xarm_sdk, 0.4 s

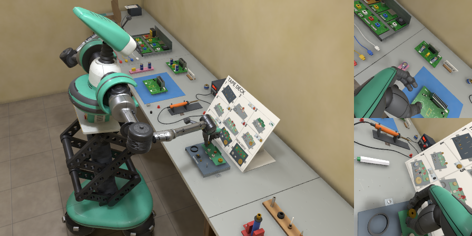R 437 -384 45, -2 0 -100, 70 72 -2, 13, tips 14 31 124, 24 58 125, 6 60 125, -10 40 61, -21 40 55. L 363 425 199, 33 -72 -61, -53 -67 51, 32, tips 15 -24 124, 24 -70 125, 6 -70 125, -10 -40 66, -21 -39 60. Base. Camera -210 -1427 1096, 34 73 -60, 91 -41 2
right.set_servo_cartesian([436.6, -384.1, 45.4, -179.1, -0.6, 135.9])
right.set_gripper_position(119)
right.move_thumb(13.9, 30.6, 124.2)
right.move_index(23.9, 58.1, 124.8)
right.move_middle(5.8, 59.9, 125.1)
right.move_ring(-9.6, 40.4, 60.8)
right.move_little(-20.7, 39.9, 54.8)
left.set_servo_cartesian([363.3, 424.7, 199.2, 139.8, -37.3, -11.1])
left.set_gripper_position(281)
left.move_thumb(14.6, -23.6, 124.0)
left.move_index(23.8, -70.4, 125.4)
left.move_middle(6.2, -70.4, 125.4)
left.move_ring(-9.9, -40.2, 66.2)
left.move_little(-21.1, -39.3, 59.6)
base.move(0.0, 0.0, 0.0)

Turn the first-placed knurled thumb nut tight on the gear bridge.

right.set_servo_cartesian([439.5, -385.2, 44.0, -179.2, -0.2, 95.1])
right.set_gripper_position(0)
right.move_thumb(16.2, 44.3, 120.5)
right.move_index(22.7, 52.2, 122.8)
right.move_middle(5.8, 52.9, 122.4)
right.move_ring(-9.6, 40.8, 57.4)
right.move_little(-21.0, 40.6, 51.9)
left.set_servo_cartesian([364.1, 424.5, 199.1, 139.8, -37.2, -11.1])
left.set_gripper_position(279)
left.move_thumb(14.8, -23.0, 123.9)
left.move_index(23.8, -70.7, 125.4)
left.move_middle(6.2, -69.6, 125.4)
left.move_ring(-9.9, -40.3, 65.6)
left.move_little(-21.5, -39.2, 59.1)
base.move(0.1, -0.1, 0.0)
